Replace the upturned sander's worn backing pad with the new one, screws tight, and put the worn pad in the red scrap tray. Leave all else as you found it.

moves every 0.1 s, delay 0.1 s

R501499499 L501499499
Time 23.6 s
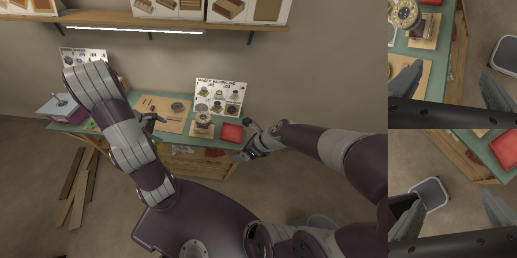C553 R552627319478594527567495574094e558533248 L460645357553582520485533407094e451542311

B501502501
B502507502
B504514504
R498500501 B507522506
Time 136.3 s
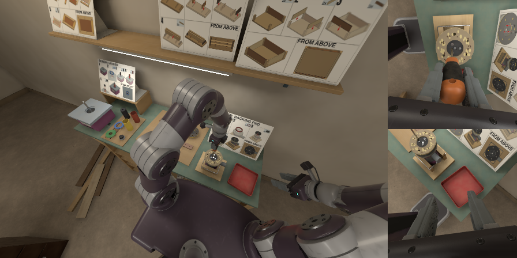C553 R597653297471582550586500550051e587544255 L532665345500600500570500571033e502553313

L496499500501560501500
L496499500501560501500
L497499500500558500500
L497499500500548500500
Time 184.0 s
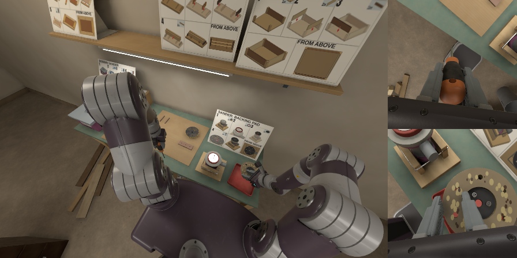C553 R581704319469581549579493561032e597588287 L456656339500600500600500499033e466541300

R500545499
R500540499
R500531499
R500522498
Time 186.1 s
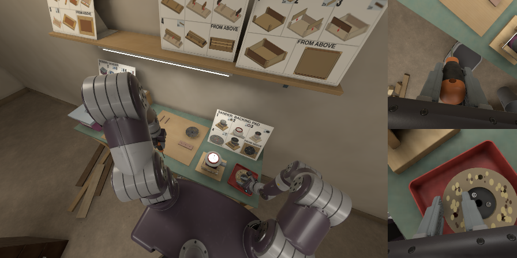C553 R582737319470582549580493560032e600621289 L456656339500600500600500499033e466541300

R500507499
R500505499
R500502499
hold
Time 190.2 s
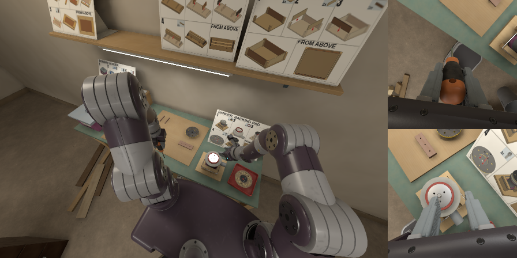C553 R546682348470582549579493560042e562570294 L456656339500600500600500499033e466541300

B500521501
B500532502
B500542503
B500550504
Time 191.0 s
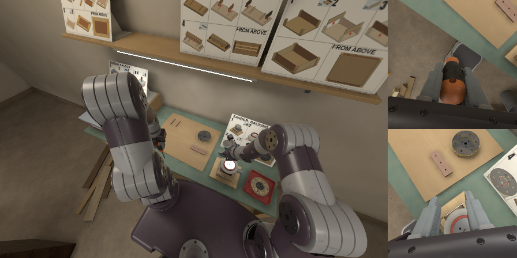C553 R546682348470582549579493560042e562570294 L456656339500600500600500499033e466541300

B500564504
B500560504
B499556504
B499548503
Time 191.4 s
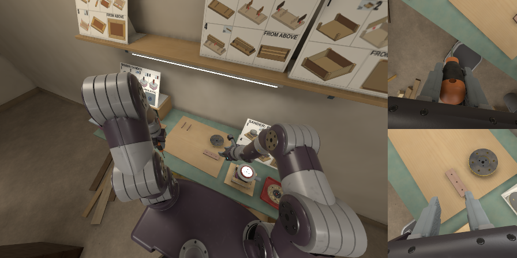C553 R546682348470582549579493560042e563570294 L456656339500600500600500499033e467541299

B500539503
B500529502
B500518501
hold
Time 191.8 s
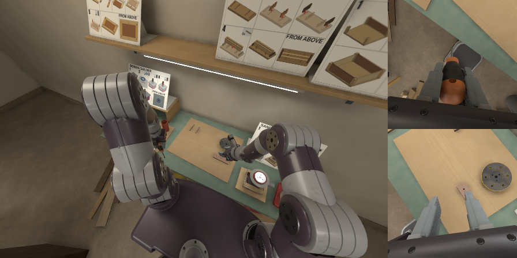C553 R547682347470582549579492560042e564570294 L457656338500600500600500499033e468541299

hold
hold
hold
hold
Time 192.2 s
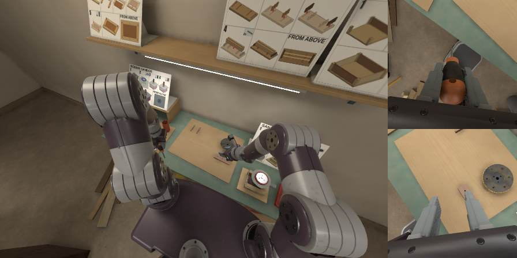C553 R546682348470582549579493560042e562570294 L456656339500600500600500499033e466541299

hold
R499502499 L499502499
R501507498e500508500 L501507498e500508499
R502515498e500516500 L502514498e500516499
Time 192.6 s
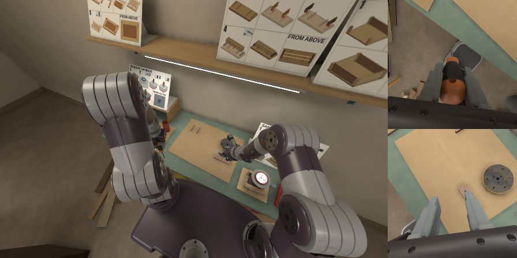C553 R546682348470582549579492560042e562570294 L456656339500600500600500499033e467541300

R502523498e500523501 L502521499e500522501
R501526499e500526502 L501525499e499523504
R500525499e500525501 L500524499e499523503
R500521499e500521499 L499521499e500522500
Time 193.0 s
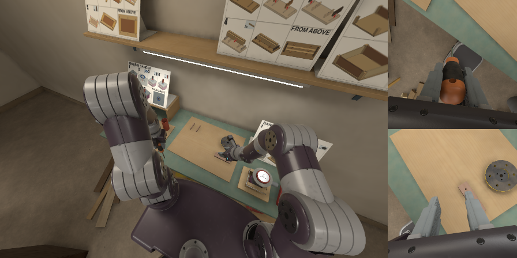C553 R546684348470582549579493560042e562571295 L456657339500600500600500499033e466542301

R500519498e500521499 L500520498e500522498
R500520498e500521499 L501520498e500522499
R500521498e500522500 L501521498e500522500
R501520499e500521500 L500519498e500521498
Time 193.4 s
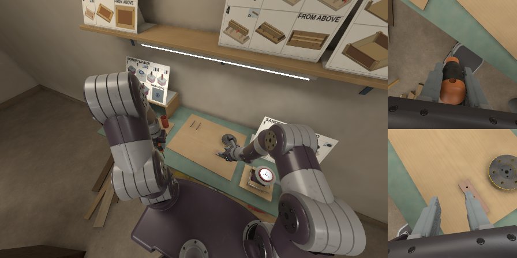C553 R546684348470582549579493560042e562571295 L456657339500600500600500499033e466542301

R501515499e500516498 L500514499e501519494
R500506499e500508497 L500506499e501511495
hold
hold
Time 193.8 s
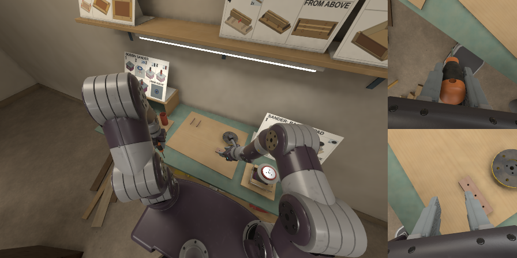C553 R546682347470582549579493560042e562570294 L456656339500600500600500499033e466541299

hold
hold
R501501505500500501500
R501502512501500502500
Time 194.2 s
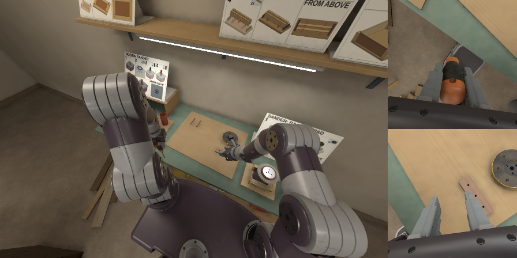C553 R546682348470582549579493560042e562570294 L456656339500600500600500499033e466541300

R502504524501499503500
R503506536501498503500
R508510547501498503500
R514514553501499503500
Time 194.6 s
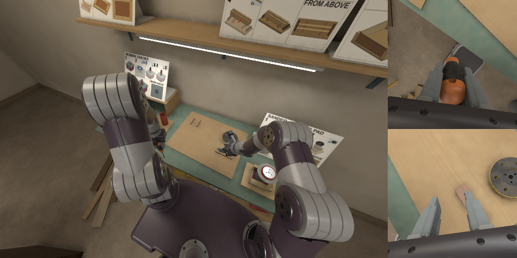C553 R546684358466580549578495562042e564574301 L456656339500600500600500499033e466541300

R521518553500500501500
R526520549500501498500
R527520539500502497500
R525519529501502496500
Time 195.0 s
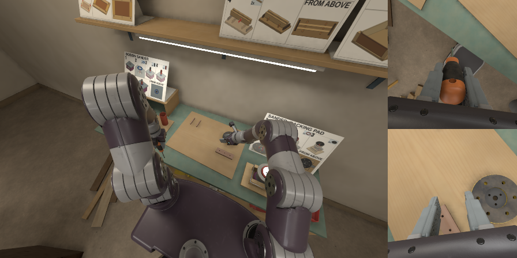C553 R553692379465580548578497563042e569588312 L456656339500600500600500499033e466541299

R519516518501502497500
R512514510501502498500
R506512504
R502509501
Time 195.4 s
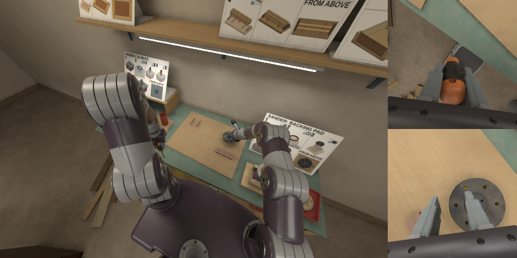C553 R561699388468582548579494561042e572599316 L455656339500600500600500499033e466541299

R501506500
R500504499
hold
hold
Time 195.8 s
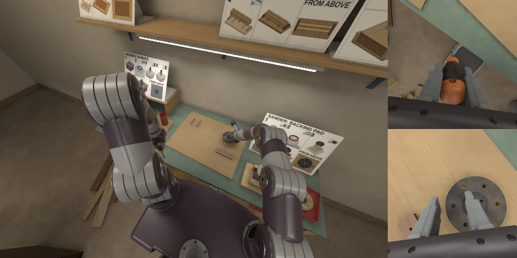C553 R562703389469582549579494561042e572602317 L456656339500600500600500499033e466541299

hold
hold
R501500499
R501502498
R500505498
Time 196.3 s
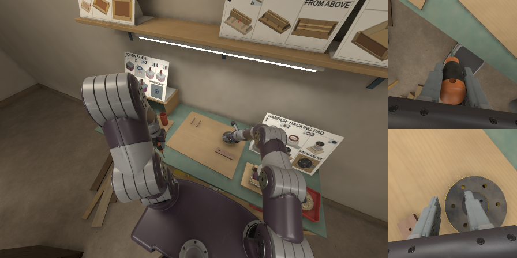C553 R562703389469582549579493561042e572602317 L456656339500600500600500499033e466541299

R500508497
R500509497
R501509497500500500497
R501507498
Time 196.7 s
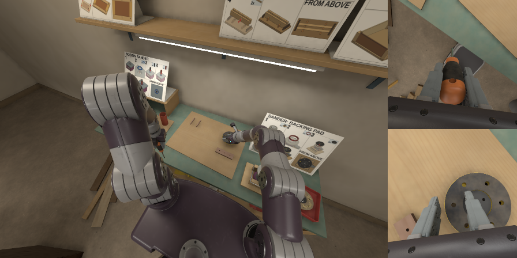C553 R562707388469582549579493561042e572605317 L456656339500600500600500499033e466541299

R500506498
R500505498
R500504499
R501504499
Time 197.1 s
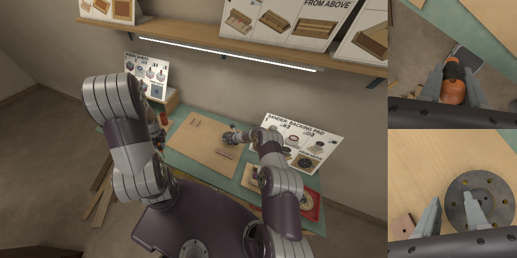C553 R562710388469582549579494561039e572608317 L456656339500600500600500499033e466541299

R500505499
R500504499
hold
R501499499
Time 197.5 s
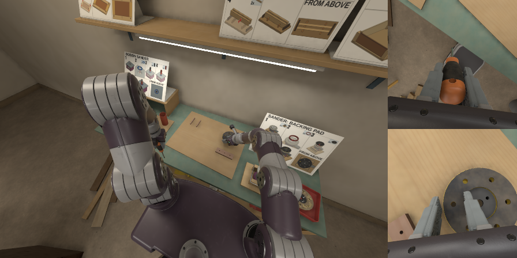C553 R562712388469582549579494561039e572610317 L456656339500600500600500499033e466541299

R501499498500500500497
hold
R500499499500500500497
R500499499500500500497
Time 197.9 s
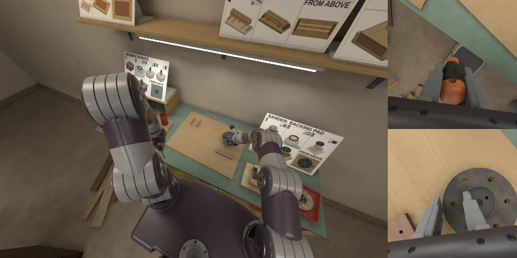C553 R562712388469582549579494561035e572610317 L456656339500600500600500499033e466541299

R500499499500500500497
R500499499501500500497
hold
R500499499500500500497
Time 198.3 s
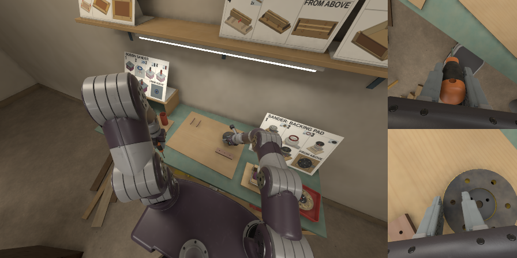C553 R562712388469581549579493561033e572610317 L456656339500600500600500499033e466541299

R500499498500500500497
R500499498500500500497
R500498499500500500497
R500496499500500500497
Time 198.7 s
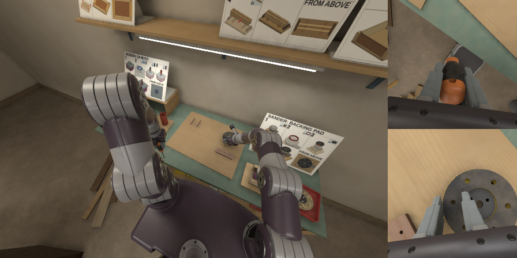C553 R562712388469582549579493561032e572610317 L456656339500600500600500499033e466541299

R500495499
R501492498500500500497
R501490498
R501486499
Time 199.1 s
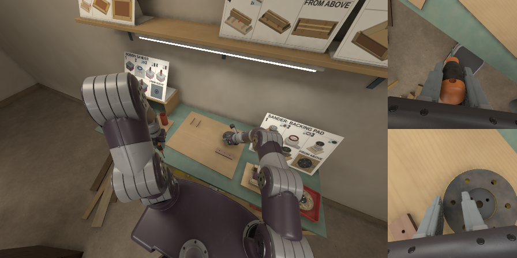C553 R562709388469582549579493561032e572608317 L456656339500600500600500499033e466541299

R500483499
R500482498
R500484499
R500488499
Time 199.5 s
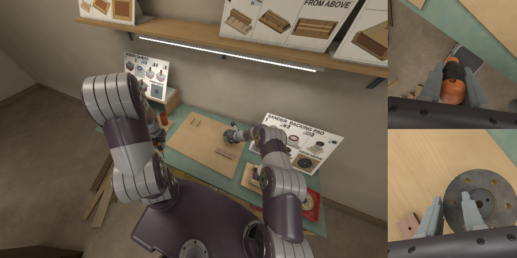C553 R562703388469582549579493561032e572602316 L456656339500600500600500499033e466541299

R500492499
hold
hold
R500498498500500500497
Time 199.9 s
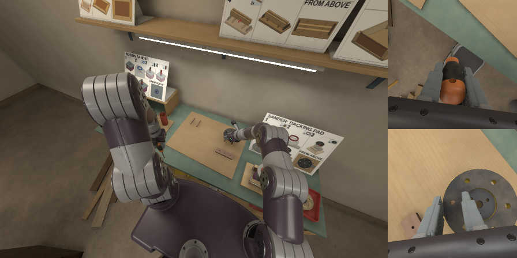C553 R562701388469582549579494561032e572600316 L456656339500600500600500499033e466541299

hold
hold
hold
R501499499
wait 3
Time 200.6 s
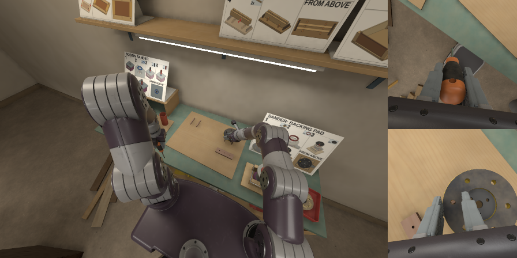C553 R562700388469582549579494561032e572599316 L456656339500600500600500499033e466541299

R500497499 L501497498
R500491499e500492501 L501491498e500492500
R500483499e500484501 L500483498e500483501
R500475498e500477500 L500476499e500477501
R500472498e500473499 L500471499e501475497
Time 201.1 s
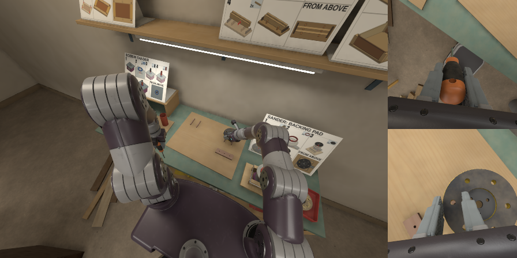C553 R562700388469582549579494561032e572599316 L456656338500600500600500499033e466541299

R501471498e500473499 L500471499e501475497
R501475498e500476500 L500474498e500476500
R500476499e500477500 L501476498e500477501
R500476499e500477500 L501476499e500477501
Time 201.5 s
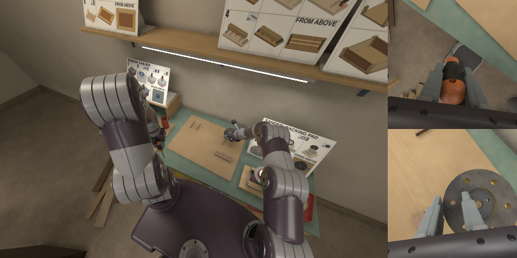C553 R562699388469582549579494561032e572598316 L456654339500600500600500499033e466540298

R500479499e500480500 L501480499e499479504
R501487498e500488501 L500487498e499484506
L500495498
hold
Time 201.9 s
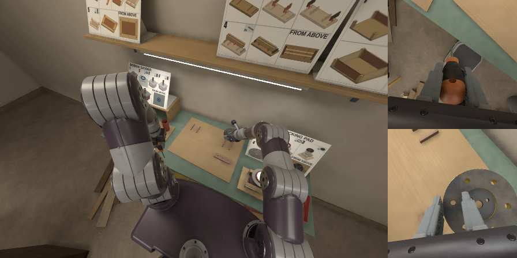C553 R562700388469582549579494561032e572599316 L456655339500600500600500499033e466541299

R500499499
R500498499501500499500
hold
R499498495500500500500
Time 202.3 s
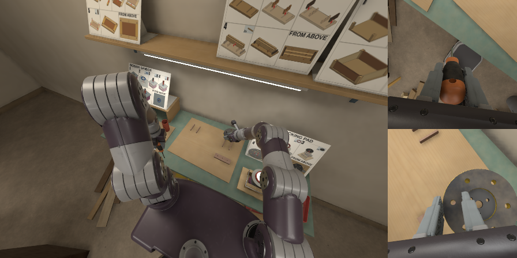C553 R562701388470582549579493561032e572599316 L456656339500600500600500499033e466541299

R497498490499499501500
R493498480499497502500
R489497467498495504500
R486495454498494505500
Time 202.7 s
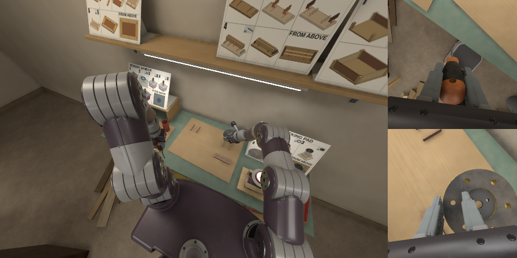C553 R560700384468582548578494562032e572597315 L456656339500600500600500499033e466541299

R483492444499494505500
R483490440500494504500
R485488439500495503500
R488487439500496501500
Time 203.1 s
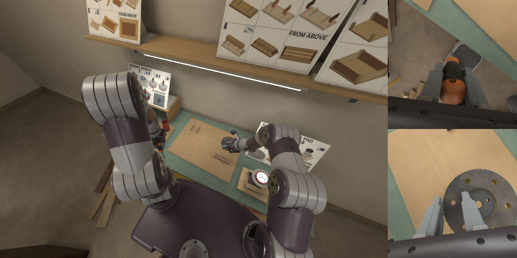C553 R554698364460580544573499568032e572588309 L456656339500600500600500499033e466541299

R491486439501497499500
R494487441501497497500
R497489446501498496500
R498491456501499496500
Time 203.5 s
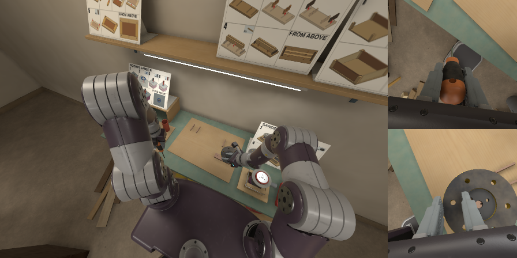C553 R551692340459580544571497571032e571579298 L456656339500600500600500499033e466541300

R500494470500499497500
R500496483500499498500e499493494
R500498493e500497499
Re500499501
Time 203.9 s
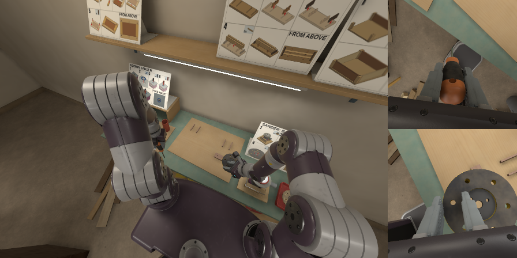C553 R550690327463581545570492571032e571574292 L456656339500600500600500499033e466541300

hold
hold
B500498500
B500490500
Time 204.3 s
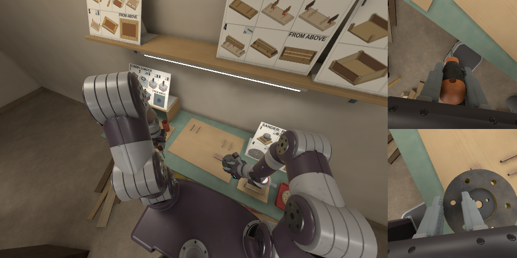C553 R550690326463581545569493572032e571575292 L456657339500600500600500499033e466541300

B500479500
R504499497500500500500 B500466500
B500455500
R505499497 B500446500
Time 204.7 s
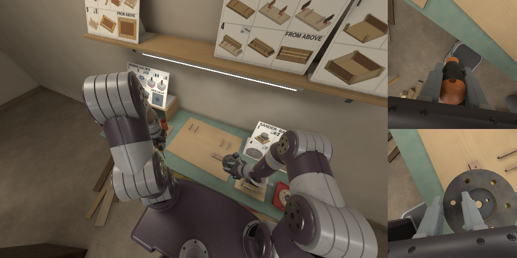C553 R552690325463582544569492572032e574575291 L457657338500600500600500499033e469541299

B501440500
B501435500
B500432500
B500432500
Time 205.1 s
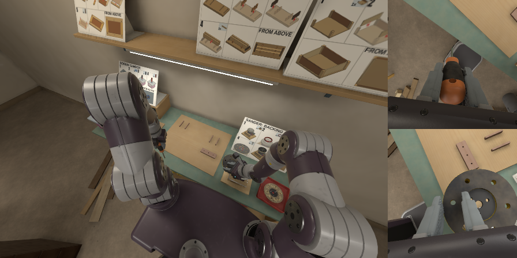C553 R551690326463582544570493571032e571575292 L456656339500600500600500499033e466541300

B500435500
B500440500
B500447499
B501456499
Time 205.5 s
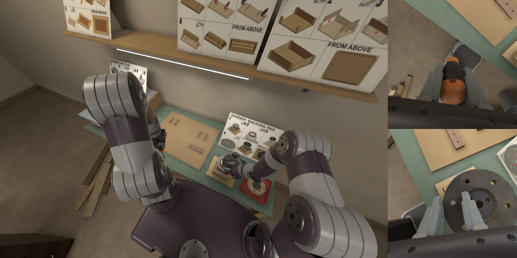C553 R550690326463581545569493572032e569575292 L455656339500600500600500499033e465541301

B501467500
B500479501
B500491500
hold
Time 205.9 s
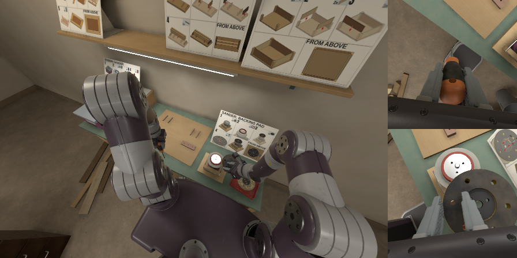C553 R549690326463581545569493572032e568575293 L455656339499600500600501499033e464541301

hold
hold
hold
hold
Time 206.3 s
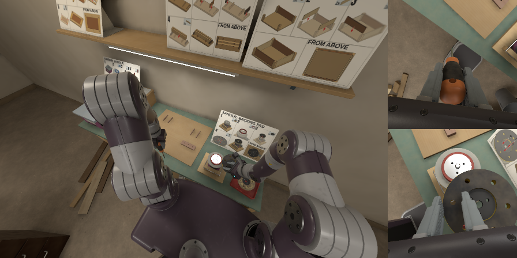C553 R551690326463582544569492572032e572574292 L456657339500600500600500499033e467541300

hold
hold
hold
hold
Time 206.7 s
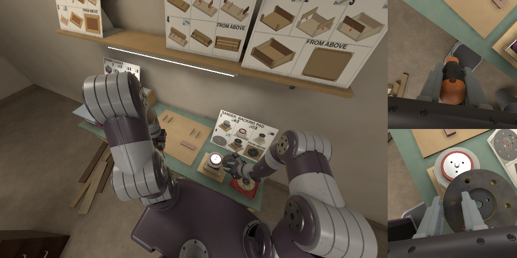C553 R550690326463582544569493572032e570575292 L456656339500600500600500499033e465541301

hold
hold
hold
hold
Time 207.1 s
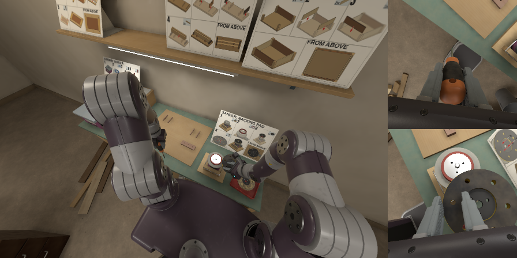C553 R550690326463582544569493572032e571575292 L456656339500600500600500499033e466541300

R496500501
R491501505
R482502511
R474503516
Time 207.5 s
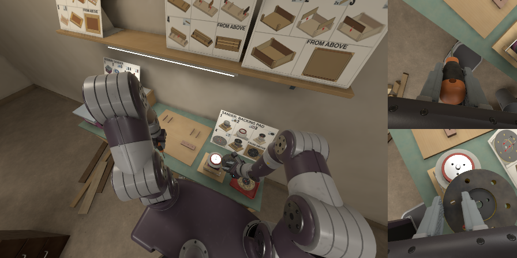C553 R549691327463582544569493572032e569575293 L456656339500600500600500499033e466541300

R468503520
R466504521500500500497
R470504518
R477505514
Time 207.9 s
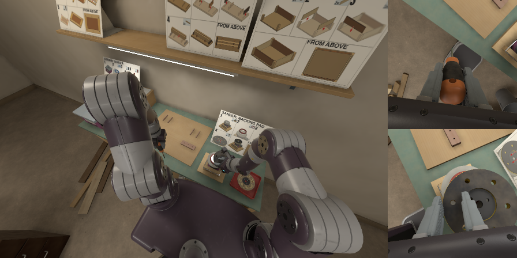C553 R536693335463582544569493572032e558577296 L456656339500600500600500499033e466541300

R487506508
R495508502
R499509500500500500497
R501509499
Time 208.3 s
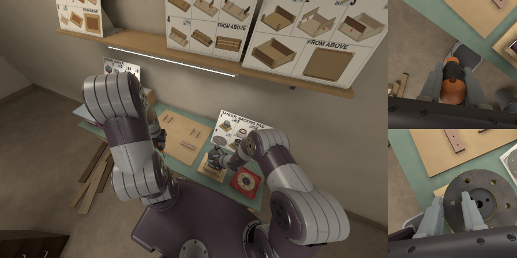C553 R529696339463582544569493572032e553581298 L456657339500600500600500499033e466541300

R501507499
R501504499501500500500
hold
hold
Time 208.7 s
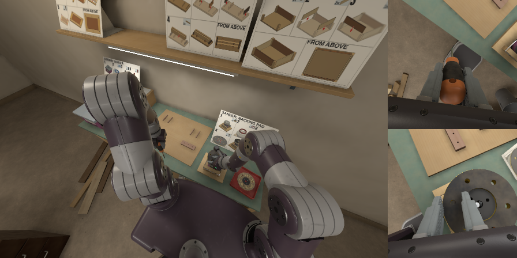C553 R529699340463582544569493572032e553584299 L456657339500600500600500499033e466541300

hold
hold
hold
R501499498
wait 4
R500500498
hold
